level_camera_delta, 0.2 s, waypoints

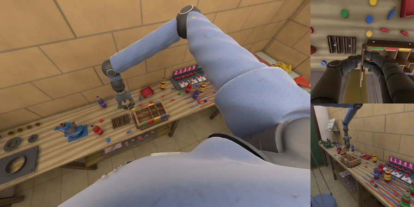R -213 741 443, 5 100 -5, 92 -3 38, 0, tips 0 -10 176, 15 11 178, -15 11 178. Base. Head -15 57. Camera 1730, 0 84 54, 100 0 0

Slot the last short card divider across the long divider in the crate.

R553498508498500497500t500513494i500490495m500490495 B500500500
